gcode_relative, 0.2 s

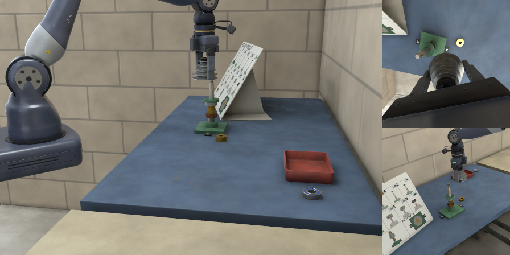R 563 -120 202, 1 0 -100, -22 -98 0, 79. Base. Camera -176 -1168 382, 53 81 -27, 84 -55 -1

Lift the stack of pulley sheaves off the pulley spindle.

G91 G1 X-21.1 Y-16.1 Z-34.1 A0.1 B0.0 C-2.4 S69.0
